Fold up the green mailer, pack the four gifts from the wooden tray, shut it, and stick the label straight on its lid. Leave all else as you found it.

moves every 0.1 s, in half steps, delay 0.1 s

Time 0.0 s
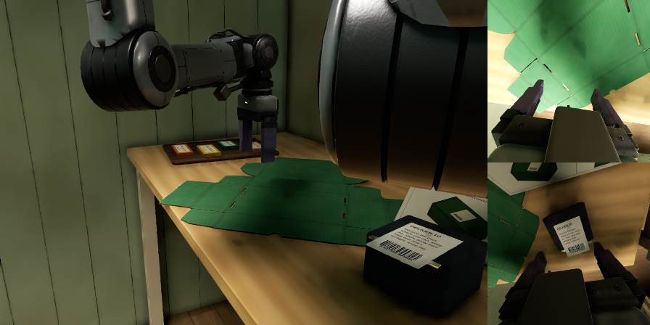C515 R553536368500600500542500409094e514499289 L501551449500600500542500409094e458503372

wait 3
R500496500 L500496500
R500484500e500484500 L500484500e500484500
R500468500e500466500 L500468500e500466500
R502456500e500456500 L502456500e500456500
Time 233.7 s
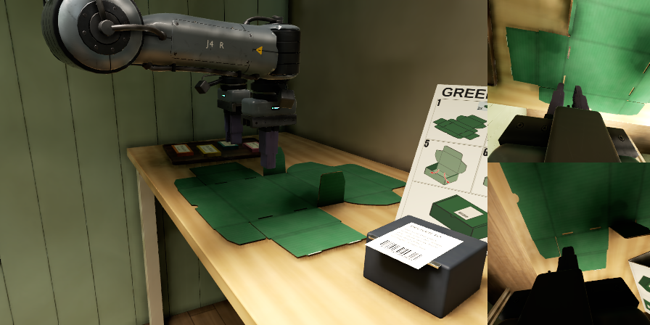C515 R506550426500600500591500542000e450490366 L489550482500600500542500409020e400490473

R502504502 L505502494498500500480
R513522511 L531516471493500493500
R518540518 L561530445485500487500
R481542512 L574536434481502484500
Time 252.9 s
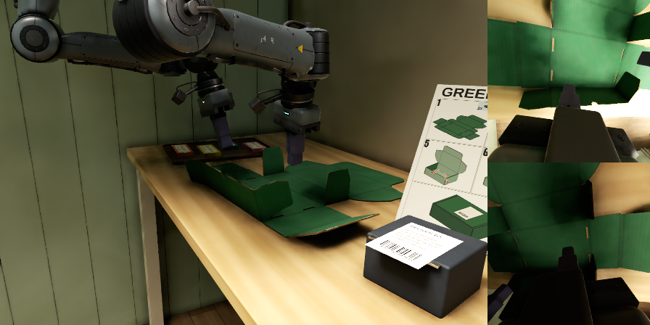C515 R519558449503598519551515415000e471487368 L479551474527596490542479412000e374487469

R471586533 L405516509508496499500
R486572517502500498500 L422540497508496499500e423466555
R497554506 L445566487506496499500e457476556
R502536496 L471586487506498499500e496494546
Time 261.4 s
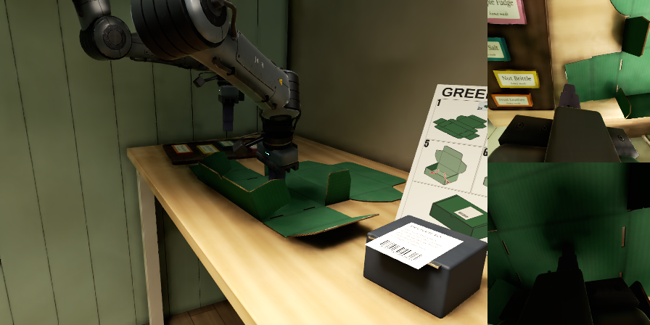C515 R514577456504598522551517415000e474485373 L485551524498600496510496401000e416487485

L534498477496536502540e535488511
L532498475494536501540
L535498473494536501540
L534498475496534502540
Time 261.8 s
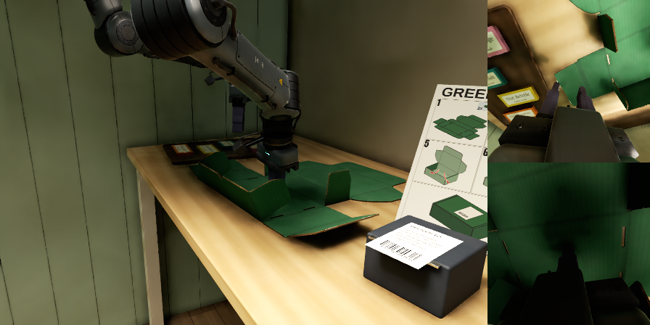C515 R514577456504598522551517415000e474485373 L493551518495600493482492402051e424484487

L532498475496534502536
L532498475496534502500
L532498475496534502500
L534498477496536500500
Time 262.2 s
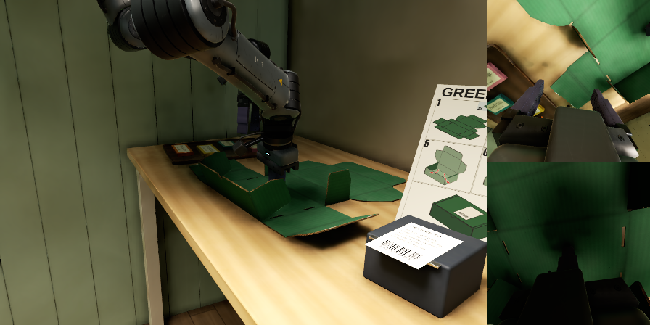C515 R514577456504598522551517415000e474485373 L501550512492599492457489410094e431481490

L534498477496536500500
L532498477496536502500
L532500475494534501500
L532504475494534501500
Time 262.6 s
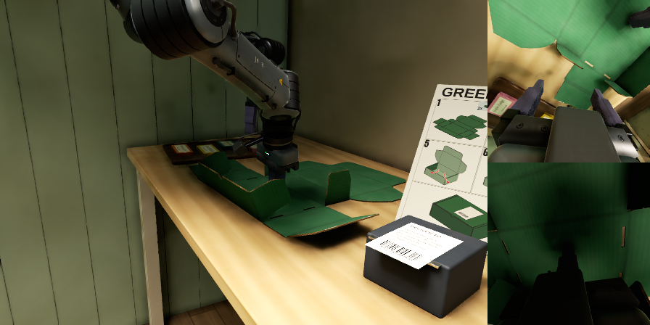C515 R514577456504598522551517415000e474485373 L509550507489599491434486426094e439476494

L530508475496536502500
L524518476496536500500
L518526482496532500500
L507518491498518500500
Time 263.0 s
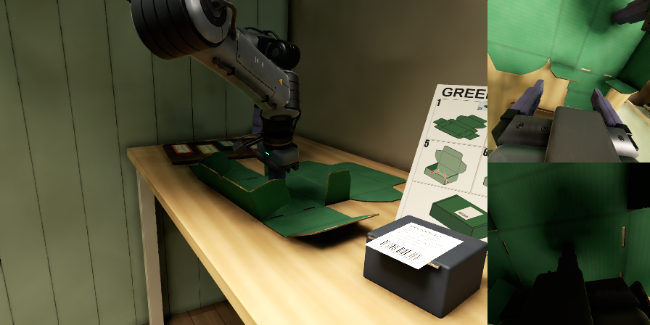C515 R514577456504598522551517415000e474485373 L515553501485599491417483447094e447469497

hold
L498502502500500500500
hold
hold
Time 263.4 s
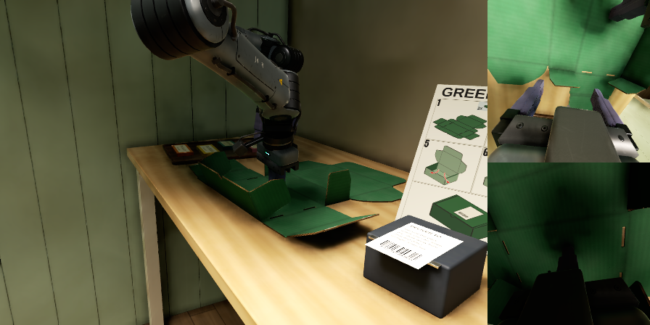C515 R514577456504598522551517416000e474485373 L516554500485598492414483452094e448469497

L500534496
L497560492
L481532486498502502500
L466486481498502502500
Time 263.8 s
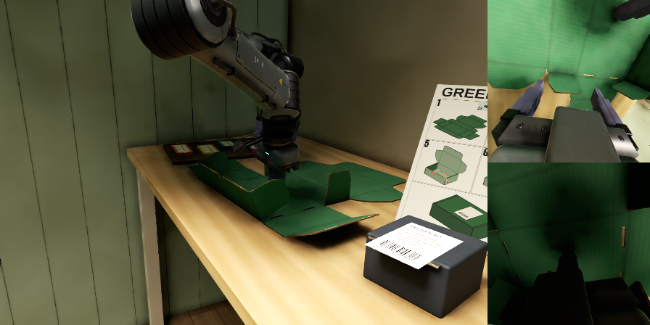C515 R514577456504598522551517416000e474485373 L515562499484598491414482452094e449468496

L456468478500500502500
L448470473
L441480466e452544449
L437490466e450544429
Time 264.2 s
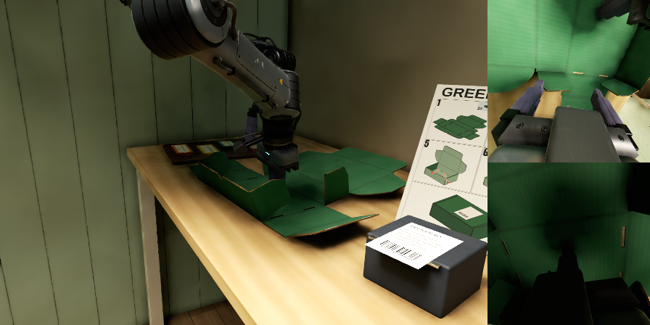C515 R514577456503598521551517416000e474485373 L507554494485599492414483452094e438478490

L435502466e447538423
L433512466e444532431
L435524466500500502500e434530454
L441534468502500498500e429526484
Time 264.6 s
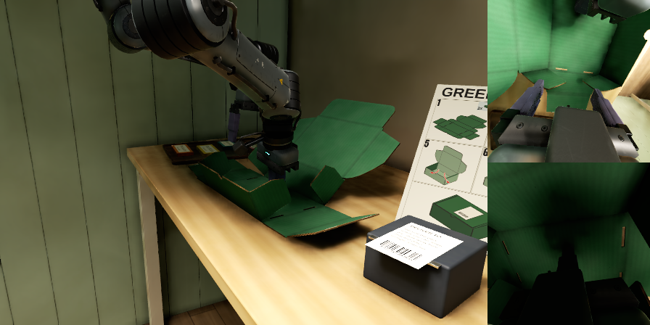C515 R514577456503598521551517416000e474485373 L496553488487599493414485452094e424486475

L460534478502500496500
L481530490502500496461
L502532504505500490500
L511538509505500488500
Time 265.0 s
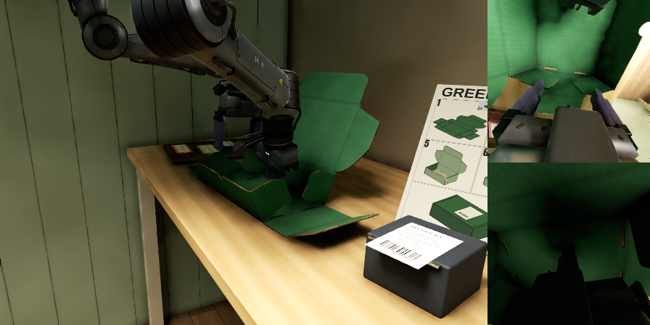C515 R514577456504598521551517416000e474485373 L491556485496600498413495451092e412488482

L503540506502500496500
L496536500
L499528490
L506524482
